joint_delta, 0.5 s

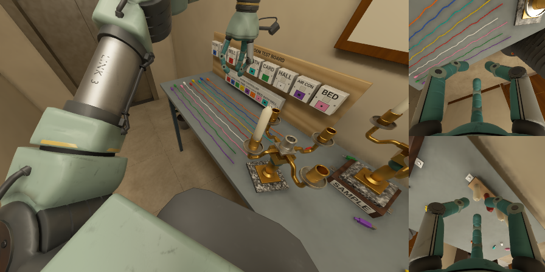R joints 126 70 -125 59 -120 118 -122, 436 -650 157, 0 0 -100, -36 -93 0, 34, tips 0 -25 146, 22 13 146, -21 13 146. L joints 125 14 -115 51 -100 127 -135, 585 150 311, -2 3 -100, -56 -83 -1, 36, tips 0 26 147, 22 -13 146, -22 -13 147. Torso joints 325. Base. Camera 98 32 499, 61 30 -73, 44 -90 0

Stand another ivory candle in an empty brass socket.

R496502503503501493504501t500500500i500500500m500500500 L500500500500500500500501t500499500i499501500m501500500 B500500500
